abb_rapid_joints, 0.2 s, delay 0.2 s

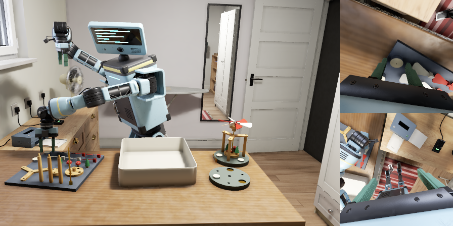R joints 138 28 -77 89 -61 115 -109, 412 -132 490, 0 0 -100, 0 -100 0, 110. L joints 101 6 -110 60 82 -77 122, 585 95 41, 10 23 -97, -91 42 1, 50. Torso joints 473. Base. Camera 864 1630 666, -56 -78 -27, -82 58 3
T_ROB_R: MoveAbsJ [137.7,27.8,-77.2,89.5,-60.7,115.1,-108.7], vmax, fine, tool0;
T_ROB_R: g_MoveTo 110.0;
T_ROB_L: MoveAbsJ [101.4,6.4,-109.7,59.7,82.4,-77.1,122.4], vmax, fine, tool0;
T_ROB_L: g_MoveTo 49.8;
Set_torso [473.4];
Set_base [0.0,0.0,0.0];

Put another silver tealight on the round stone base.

T_ROB_L: MoveAbsJ [101.0,6.4,-109.7,59.4,82.1,-76.8,122.3], vmax, fine, tool0;
T_ROB_L: g_MoveTo 29.8;
Set_base [-0.1,-0.1,0.0];
